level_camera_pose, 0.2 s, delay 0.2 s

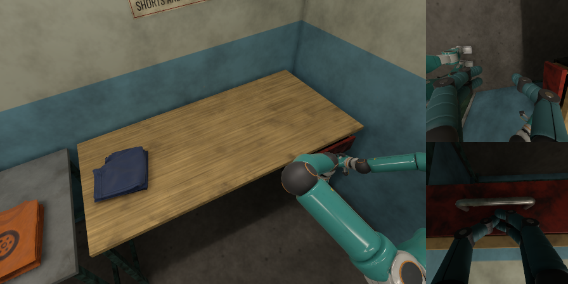R 568 1127 871, -35 58 74, -90 1 -44, 0, tips 0 -4 144, 12 4 146, -12 4 144. L 366 970 546, 0 100 0, -19 0 98, 51, tips 0 35 146, 12 -33 147, -12 -33 146. Base. Camera 1871, -6 73 68, 100 8 0
R642782468465558574410501456000t500500500i500500500m500500500 L591742386500600500481500598051t500500500i500500500m500500500 B500500500

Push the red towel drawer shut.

R640781473465557574410502456000t500501499i500498499m500501501 L591742387500600500481500598051
